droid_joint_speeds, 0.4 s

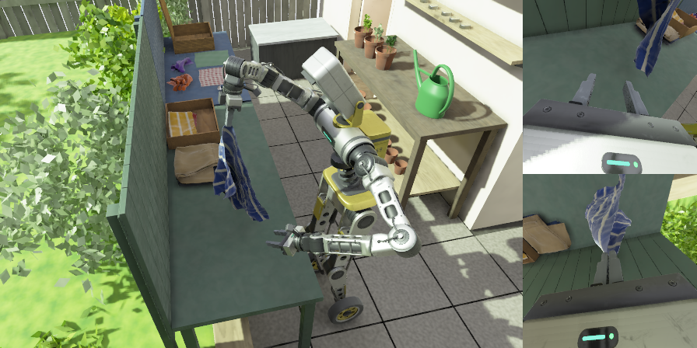R joints 127 8 -84 53 106 -110 -127, 494 -50 1359, 22 4 -97, 6 100 5, 1. L joints 34 80 -67 120 128 -8 -65, 415 205 967, 56 -69 -45, -77 -64 3, 50. Torso joints 482. Base. Camera 710 1070 2112, -21 -72 -66, -95 31 -3

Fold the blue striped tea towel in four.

[-0.12, 0.08, 0.04, 0.21, -0.03, 0.05, -0.24, 1.00, -0.64, -0.19, 0.59, -0.14, 0.51, -0.12, -0.79, 0.55, 0.000, 0.000, 0.000, 0.000]
